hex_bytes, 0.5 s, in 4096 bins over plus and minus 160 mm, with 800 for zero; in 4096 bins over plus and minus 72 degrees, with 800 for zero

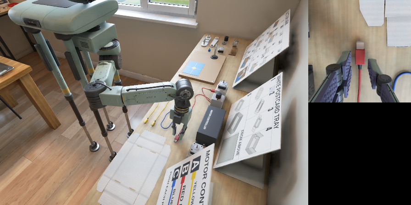R 77 715 525, -7 99 -12, -89 0 46, 26. Base. Camera 750, -4 69 72, 100 5 0

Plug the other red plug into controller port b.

7F17FF889800800800C88800800800
